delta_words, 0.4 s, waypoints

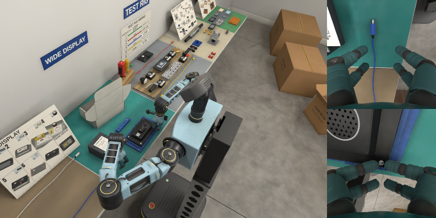R 102 1272 988, 0 100 0, 30 0 95, 8, tips 19 -12 109, 19 12 109, -19 11 108, -19 -12 108. L -123 1217 675, 0 100 0, 88 0 -48, 47, tips 19 32 131, 19 -32 131, -19 -32 131, -19 32 131. Base. Camera 1299, 8 74 67, 99 -11 0

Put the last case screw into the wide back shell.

R left 2 up 13 away 1 ccw 1 open 1i500501500m500501500r500499501 L right 0t500501500i500501500m500500500r500500500 B500500500
